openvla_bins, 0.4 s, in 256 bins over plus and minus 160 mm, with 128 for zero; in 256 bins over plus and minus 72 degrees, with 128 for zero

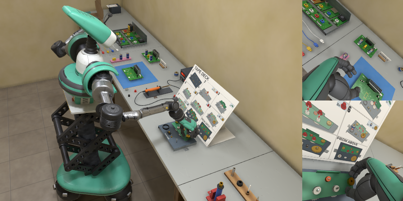R 200 187 1508, -3 81 59, 99 9 -7, 29, tips 15 25 124, 24 69 125, 6 69 125, -10 41 62, -22 40 57. L -243 -431 2077, 59 81 -5, -20 8 -98, 32, tips 15 -24 124, 24 -70 125, 6 -70 125, -10 -40 66, -21 -39 60. Base. Camera 1096, 2 -80 -60

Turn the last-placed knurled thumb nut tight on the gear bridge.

128 128 128 130 79 92 77 128 128 128 128 128 128 128 128 128 128 128 130 127 128 129 128 128 128 128 128 128 84 128 128 128 128 128 128 128 128 128 128 128 128 128 128 128 128 128 128
